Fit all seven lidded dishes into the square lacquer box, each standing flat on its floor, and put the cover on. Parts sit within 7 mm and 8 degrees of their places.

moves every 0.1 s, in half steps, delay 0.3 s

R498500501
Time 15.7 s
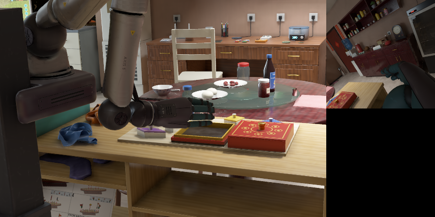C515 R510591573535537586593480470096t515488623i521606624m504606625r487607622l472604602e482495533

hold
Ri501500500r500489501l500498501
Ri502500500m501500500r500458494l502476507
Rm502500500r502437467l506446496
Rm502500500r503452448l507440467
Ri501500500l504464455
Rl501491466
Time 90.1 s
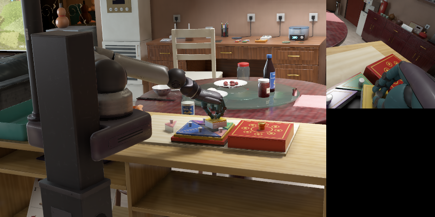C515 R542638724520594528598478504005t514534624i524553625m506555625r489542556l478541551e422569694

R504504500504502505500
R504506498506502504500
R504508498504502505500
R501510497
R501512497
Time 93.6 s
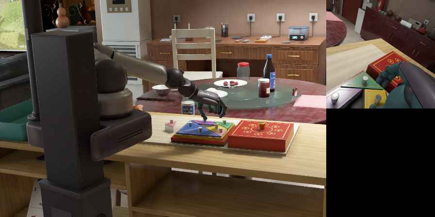C515 R538638727519594530598481499043t515518624i524575625m506575625r490540562l478539557e421565693

R365496570494526496500r500500502
R364502568494526496500
R373510564497524497500e461584458
R391516555497520497500
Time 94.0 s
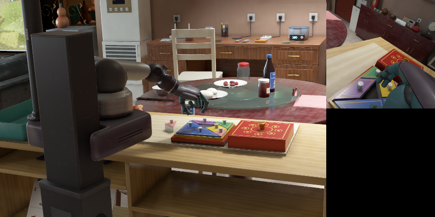C515 R520636737521594526598480490042t515518624i524575625m507575625r490540565l479539560e406574686

R423516539497514499500
R453512522
R478506509500504500500
hold
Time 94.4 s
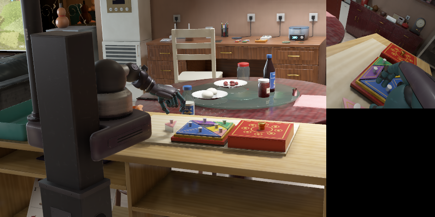C515 R500637748527594520595478478042t515518624i524575625m507575625r490540566l479539560e397589678

hold
hold
hold
R507508506t500505500i500495500m500495500
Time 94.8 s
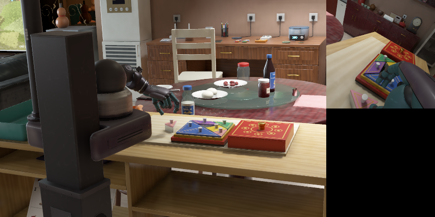C515 R496639750527594519594477476042t515518624i524575625m507575625r490540566l479539560e397592677

R510520513
R515536520i500495500m500495500
R513544521t500504500i500495500m500495500
R511542515t500504500i500495500m500495500
R506536510t500504500i500495500m500495500
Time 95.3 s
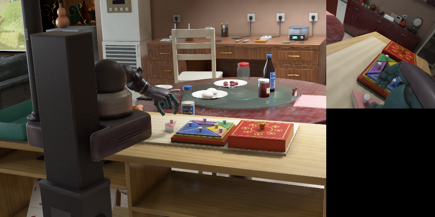C515 R497640751527594519594477476034t515522624i524571625m507571625r490540566l479539560e398593678

R503526503t500504500i500495500m500495500
R502518499t500504500i500495500m500495500
R501510497t500504500i500495500m500495500
Rt500504500i500495500m500495500
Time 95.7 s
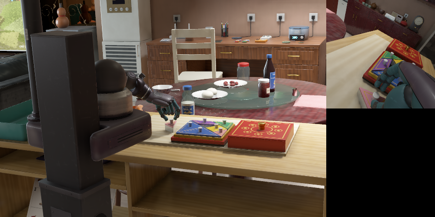C515 R499647754527594519594477476023t515527624i524565625m507565625r490540566l479539560e401596680

R501502497t500504500i500495500m500495500
Rt500504500i500495500m500495500
Rt500505500i500494500m500499500
Rt500504499i499498499m500498499
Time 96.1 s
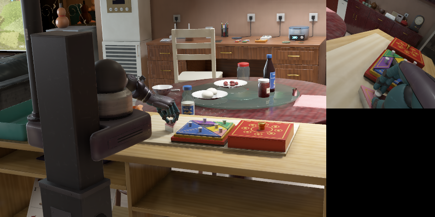C515 R499649754527594519594477476012t515532624i524559626m507558625r490540566l479539560e402597680

Rt500508497i498497497m499496497r500501498l500501498
Rt501512496i498495497m499494497r500500497l501500497
Rt501507497i499496498m500496498r500500497l501500497
Rt501506498r500500497l501500497
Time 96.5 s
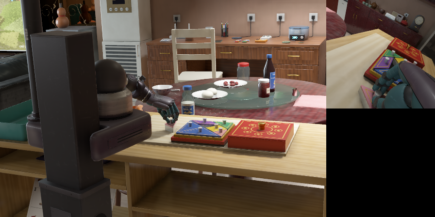C515 R499649754527594519594478476008t515534625i524556626m507557626r490540566l479539560e402597680

R501494497r500500497
R501486497i499496499r500500497l500500498e500500500
R507468495500494500500r500500497l500500498e493486499
R515440489500482500500e484464498
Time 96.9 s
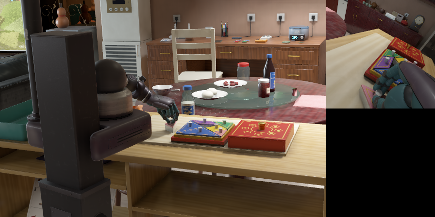C515 R499649754527594519594478476007t515534624i524557625m507556625r490540562l479539556e402597680

R530420483501466502500r500501498l500501498e478430500
R547410474501448502500t500507498i499495498r500501498e480392504
R554422469500442500500t500509497m499496498e491364510
R550448468501448497500t501510497i499494498m499495498r499501499l500501499
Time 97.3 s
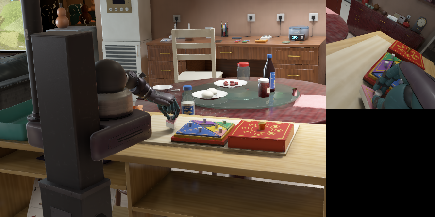C515 R500644754526594520596478481007t515534624i524557625m507556625r490540559l479539553e401595680

R540472472501458497500
R536488476499464498500r500501499l500501499
R533492480499466498500r500501499e586328518
R531496476497472499500e573376515
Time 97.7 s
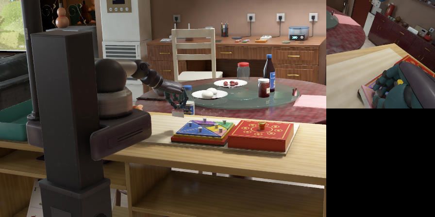C515 R507633750518595527597479510006t515535624i524556625m506556625r490541557l478541552e399576681

R526494480499474498500e537458510
R523496482499476498500e500536511
R520496490501476497500e486570513
R520494491502476499500e493572514
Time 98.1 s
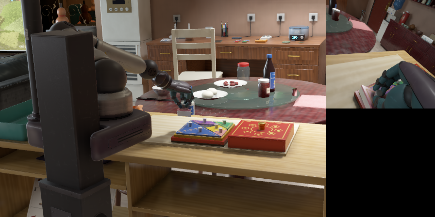C515 R512632747513595529594479527006t515535624i524556625m506555625r490542556l478542551e410551684

R520494491502476499500
R521496489502476499500
R532498482501464502500
R548498475501448502500
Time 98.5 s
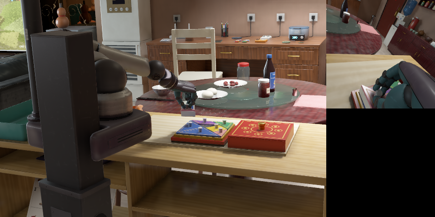C515 R516632745510595531590478538006t515535624i524556625m506555625r490542556l478542551e410558686

R564500467500432500500
R573504463502424499500
R571516463502424499500
R566528466503430501500e657550538
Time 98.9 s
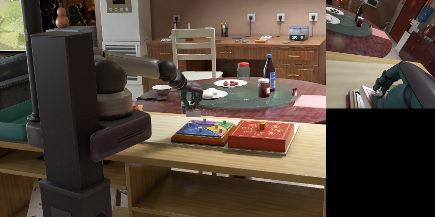C515 R521632743503595532580479556006t515535624i524556625m506555625r490542556l478542551e414568690

R551532472503444501500
R534526477503462501500
R518516486
hold
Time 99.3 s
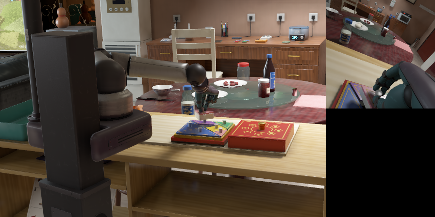C515 R531635738490595531551478583006t515535624i524556625m506555625r490542556l478542551e436577698

hold
hold
hold
R502500495502498504500
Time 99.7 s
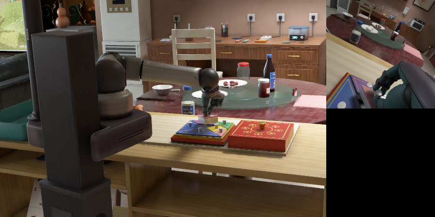C515 R534638736486594530540478589006t515535624i524556625m506555625r490542556l478542551e447581699

R502502495502496506500
R504506494506496508500
R502506495506496508500e527486502
R502508495506496508500e527482502
R502508495e522476501
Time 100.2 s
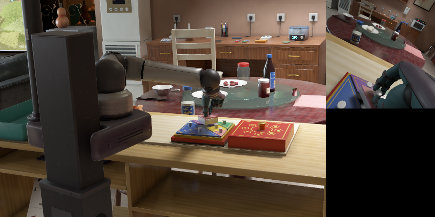C515 R534638735484594530540478589006t515535624i524556625m506555625r490542556l478542551e448581700

R500512496e513482501
R499512498
R501512497
R501512497
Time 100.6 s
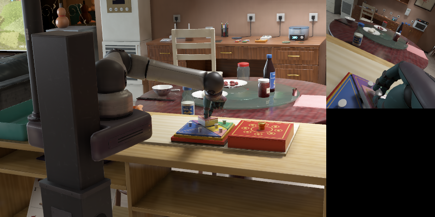C515 R535640735480592533539477589006t515535624i524556625m506555625r490542556l478542551e452579700

R501512497
R499512498
R499512498i498494498r500501500
R501512497
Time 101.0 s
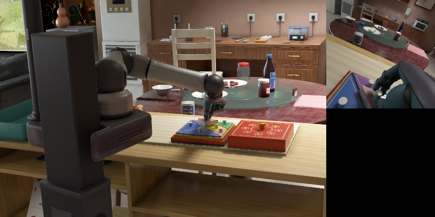C515 R535642735480592533539477589006t515535624i524556625m506555625r490542556l478542551e453578700

R501512497
R501510497e504496500
R501510497e504490500
R501510497e509482501
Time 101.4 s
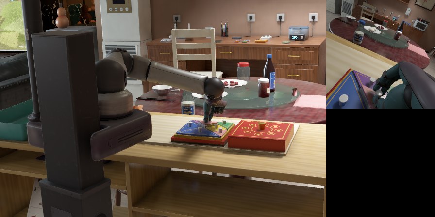C515 R535644735480592533539477589006t515535624i524556625m506555625r490543556l478542551e454579700

R501510497e508486503
R500512496e504494500
Re503498503
hold
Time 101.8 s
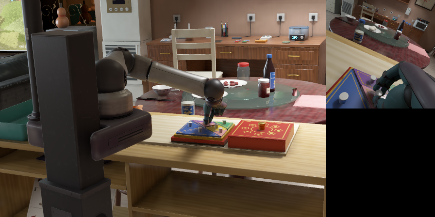C515 R535646735480592533539477589006t515535624i524556625m506555625r490543556l478542551e455578700

hold
R501498497t501509498m500497499
Rt500504499i499497499m500498499
R499494498t500499500i500501500m500501500
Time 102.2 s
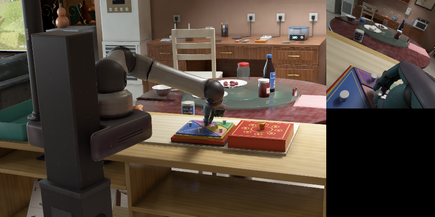C515 R535647735480592533539477589006t515535624i524556625m506555625r490543556l478542551e456577700

R499490498t500497500i500503500m500503500
R499484498t500495500i500504500m500504500
R503472497500502500500t500487500i500513500m500516500r500499502l500499501
R516448487500510500500t500477500i500519500m500521500r500500504l501498505
R534422473499520498500t500485500i500517500m500518500r500499504l500499504e493458499
R566414451499540498500i500510500m500509500r500497504l500499503e495454498
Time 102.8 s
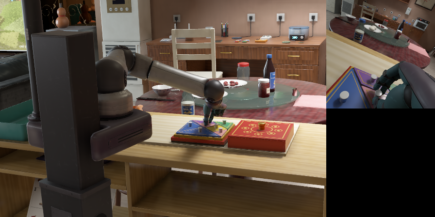C515 R534646735480592532539477589013t515531624i524559625m506559625r490543556l478542551e455576700

R594420430498558496500r500498504l500500502e503458497
R618444414497572497500r500498503e512470497
R629468405497580497500r500500502l501500502e521484498
R635486402497582497500r500500502e532494498
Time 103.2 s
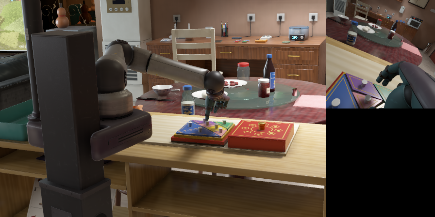C515 R539637732483593534547477585052t515513624i524579625m506580625r490541561l478540555e455570700

R635498402497584497500l500500502e536502498
R628508407497580497500r500500502e542508497
R618516415497574497500e544510497
R589520434497556499500e538510497
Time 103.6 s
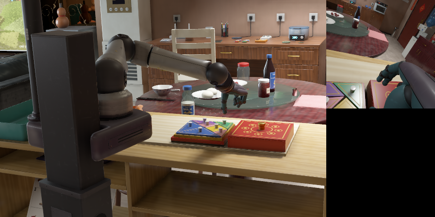C515 R559630718499593536577478560053t515513624i524580625m506580625r490540564l479540558e458566699

R559518456497536499500l501499501e527508497
R529512477497520499500
hold
hold
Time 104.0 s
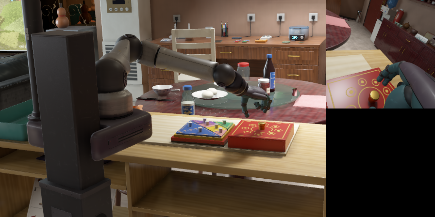C515 R579632704514594532595478524053t515513624i524580625m506581625r490540566l478540559e464567699

R501498497
hold
hold
R500510506t500505501i500495500m501495500
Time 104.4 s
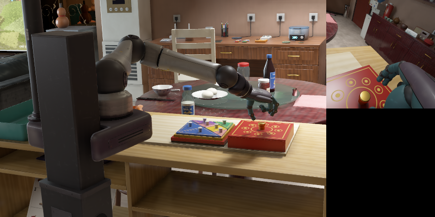C515 R582633701517594529596478516053t515513624i524580625m506581625r490540566l479539560e466567698

R501522517
R501536523t500505500i500495500m500495500
R502542525t500505500i500494500m500495500
R501544519t500504500i500495500m500495500
R501538513t500504500i500494500m500495500
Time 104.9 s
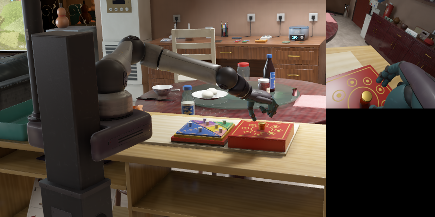C515 R583635703517594529596478516044t515517625i524576626m507576625r490540566l479539560e466568698

R500528504t500505500i500494500m500495500
R498518501t500505500i500494500m500495500
R499510498t500505500i500494500m500495500
Rt500505500i500494500m500495500
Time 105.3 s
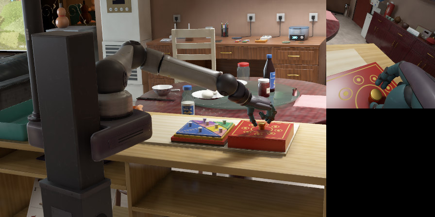C515 R583642706517594529596478516032t515522625i524569626m506570625r490540566l479539560e466572699

R501502497t500505500i500500499m500495500
R501502497t500502499i499497499m500499500
Rt501508498i499494499m500498499r500501499l500500499
Rt501513496i499491498m500495497r500500497l500500497
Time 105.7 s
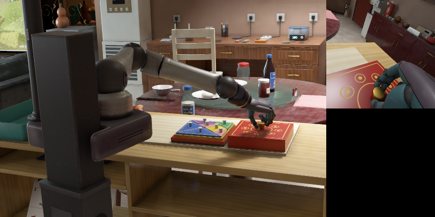C515 R583644707517594529596478516022t515527625i524563626m506564625r490540566l479539560e466574699

Rl501500497
Rt501513497m499495498r500500497
Rr500500497l501501497
Rr500500497
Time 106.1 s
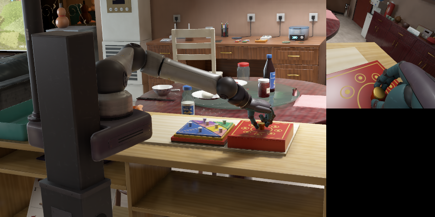C515 R583644707517594529596478516019t515528624i524562626m507563625r490540564l479539558e466574699

R499494498
R499486498r500500497l500500498
R499464498
R499434498t502513496i498492498m500494498r500501497l500500498
R492408501t502515496l500501498
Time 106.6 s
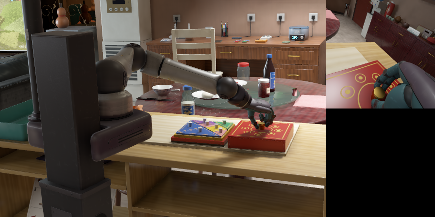C515 R583644707517594529596478516019t515529624i524562626m506563625r491540561l479540554e466574699

R475394508t502517495i498490497m500493497e467420494
R446402521m500492497r499501499
R409424536l500501499
R378452551r499501499
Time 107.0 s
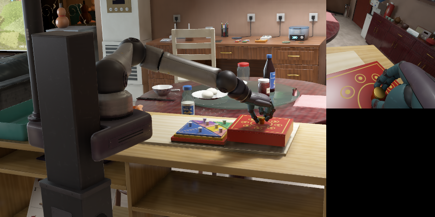C515 R583636707517594529596478516019t515529624i524562626m506563625r491540557l479540552e465568699

R358476560
R349490564e363462473
R347498564r500502500
R356506560
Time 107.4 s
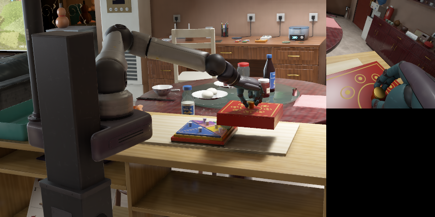C515 R571623712517594529596478516018t514529624i524562626m506563625r490541556l478541551e452556697

R371518554
R402534539
R437550525
R468552511
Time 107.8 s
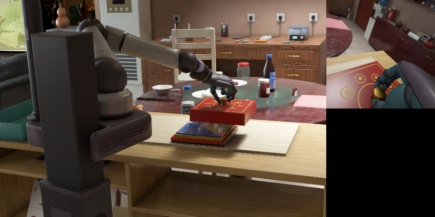C515 R547622723517594529596478516018t514529624i524562626m506563625r490543556l478542551e430550693

R488542503
R497526499
hold
hold
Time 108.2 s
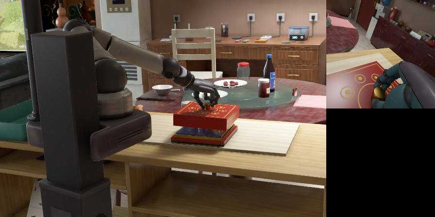C515 R534629729517594529596478516018t514529624i524562626m506563625r490543556l478542551e421551690

hold
hold
R503500497497500503500
R506502500496502506500
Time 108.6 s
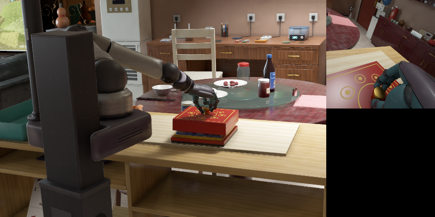C515 R534633729517594529596478516018t514529624i524562626m506563625r490543556l478542551e420555691

R507502501494502507500
R505504502498502505500
R500506500
R496508495
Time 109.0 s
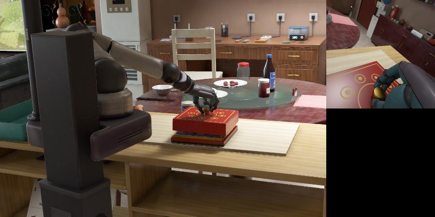C515 R534634729516595528596479516018t514529624i524562626m506563625r490543556l478542551e422553691

R492506492
R490504491
R490504491
R488504492
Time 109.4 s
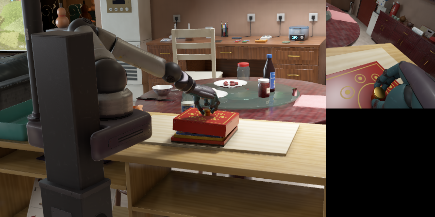C515 R534635730514595527597482516018t514529624i524562626m506563625r490543556l478542551e425550691

R488504492501500497500
R491506493502500495500
R492510492503500492500
R495510493503500492500
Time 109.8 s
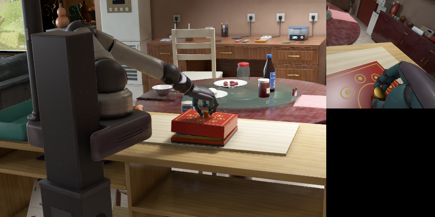C515 R533636729514595527597482516018t514529624i524562626m506563625r490543556l478542551e423552691

R498510494503500492500
R501508497
R501506497502500495500
hold
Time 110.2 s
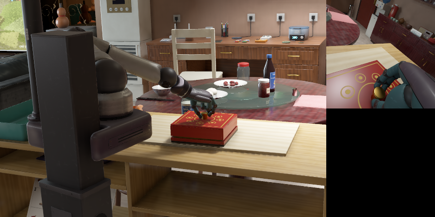C515 R531638729517594528596478515018t514529624i524562626m506563625r490543556l478542551e418559691

hold
hold
R501500497
hold
